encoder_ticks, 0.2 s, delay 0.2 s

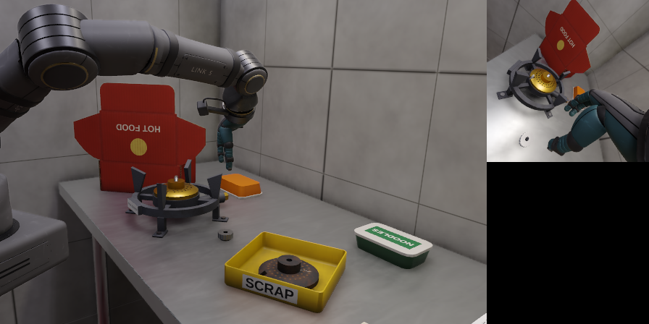R joints 95 55 72 80 -18 65 -70, 424 -300 183, 0 0 -100, 82 58 0, 53, tips 12 6 105, 18 72 106, 3 72 106. Torso joints 558. Base. Camera -329 -651 386, 90 37 -24, 39 -92 3
3131,2679,2867,2963,1846,2782,1256,53,12,6,105,18,72,106,3,72,106,558,0,0,2048

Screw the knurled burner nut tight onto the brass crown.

3132,2685,2861,2973,1843,2769,1252,53,13,6,105,18,73,106,3,73,106,515,0,0,2048
